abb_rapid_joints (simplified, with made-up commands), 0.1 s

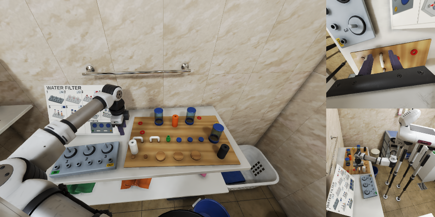R joints -96 95 88 98 84 92 64, 595 380 932, -1 0 -100, 91 41 -1, 44. Torso joints 631. Base. Head 20 39. Camera 250 29 1433, 73 27 -63, 34 -94 0
MoveAbsJ [-96.3,95.1,88.0,98.4,84.4,91.8,63.7], v10, fine, tool0;
g_MoveTo 44.2;
Set_torso [630.5];
Set_base [0.0,0.0,0.0];
Set_head [20.1,39.1];

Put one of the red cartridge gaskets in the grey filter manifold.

MoveAbsJ [-90.1,94.3,89.3,96.1,85.4,90.8,62.1], v300, fine, tool0;
Set_base [-0.2,0.1,0.0];
